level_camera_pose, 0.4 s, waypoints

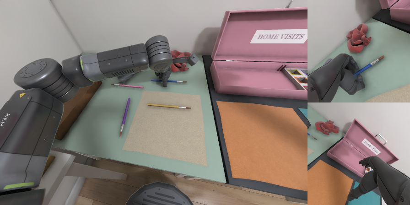R 388 144 173, 0 100 0, 19 0 98, 96, tips 15 -12 123, 21 106 124, 4 106 125, -13 107 122, -28 104 102. L 34 341 390, 0 100 0, -15 0 -99, 9, tips 18 -29 106, 18 -65 108, 7 -43 74, -10 -40 66, -21 -39 60. Base. Head 12 32. Camera 1117, -6 79 61, 100 7 0
R597536293500600500519500598096t500500500i500500500m500500500r500500500l500500500 L509585347500600500485500401009t500500500i500500500m500500500r500500500l500500500 B500500500 E500500

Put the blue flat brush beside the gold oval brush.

L509586347500600500484500401002t500495500i501505500l499500500
